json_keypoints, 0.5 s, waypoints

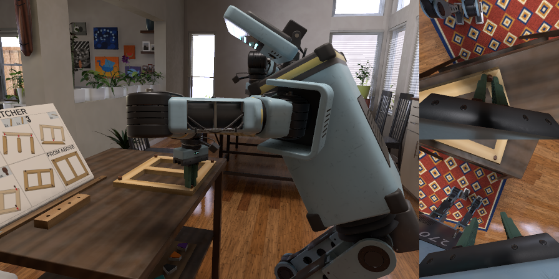R 299 -151 1052, 0 0 -100, 71 -70 0, 50. L 374 207 853, 1 0 -100, 27 96 1, 13. Base. Camera -117 993 1201, 46 -86 -21, -88 -48 3
{"right": {"points": [298.1, -151.2, 1171.8, 273.7, -126.7, 1051.7, 323.5, -176.1, 1051.9]}, "left": {"points": [373.2, 206.3, 973.4, 378.2, 222.5, 853.5, 369.6, 191.1, 853.3]}, "base": [0.0, 0.0, 0.000]}

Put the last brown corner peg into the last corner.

{"right": {"points": [298.1, -151.2, 1171.9, 273.7, -126.7, 1051.8, 323.5, -176.0, 1052.1]}, "left": {"points": [373.8, 205.6, 974.4, 380.6, 228.1, 854.5, 368.5, 184.1, 854.3]}, "base": [0.0, 0.1, 0.000]}
